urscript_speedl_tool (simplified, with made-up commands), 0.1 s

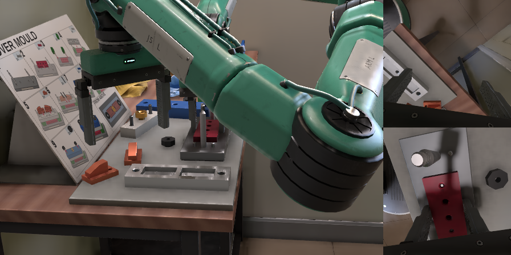R 22 400 1103, 1 100 -1, -99 1 15, 50. L -105 273 760, 0 100 0, -86 0 -52, 110. Base. Camera 1298, -1 34 94, 100 3 0

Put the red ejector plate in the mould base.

right: speedl(in_tool([0.009, -0.002, -0.010, 0.03, -0.01, 0.00]), a=5)
right: rq_move(110)
left: speedl(in_tool([0.000, 0.000, 0.000, 0.00, 0.00, 0.00]), a=5)
left: rq_move(0)
set_base([0.000, 0.000, 0.00])
